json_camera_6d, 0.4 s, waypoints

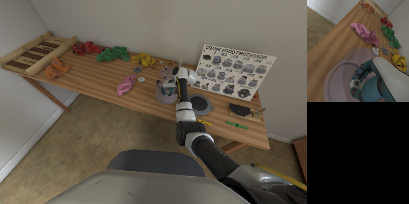R 93 -56 806, 0 56 83, -88 -39 27, 16, tips 15 31 124, 24 62 125, 6 62 126, -10 42 57, -21 41 52. Base. Head 4 56. Camera 687, 0 -56 -83
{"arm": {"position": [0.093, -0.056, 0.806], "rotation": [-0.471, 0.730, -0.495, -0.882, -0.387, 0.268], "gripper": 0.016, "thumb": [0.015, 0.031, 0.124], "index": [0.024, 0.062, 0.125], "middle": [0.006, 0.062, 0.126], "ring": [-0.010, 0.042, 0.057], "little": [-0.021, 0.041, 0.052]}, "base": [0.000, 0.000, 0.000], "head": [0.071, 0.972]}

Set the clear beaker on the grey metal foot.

{"arm": {"position": [0.128, -0.052, 0.797], "rotation": [-0.723, 0.571, -0.389, -0.691, -0.596, 0.410], "gripper": 0.001, "thumb": [0.016, 0.043, 0.121], "index": [0.023, 0.057, 0.124], "middle": [0.006, 0.057, 0.123], "ring": [-0.010, 0.043, 0.056], "little": [-0.021, 0.042, 0.051]}, "base": [0.000, 0.000, 0.000], "head": [0.071, 0.972]}
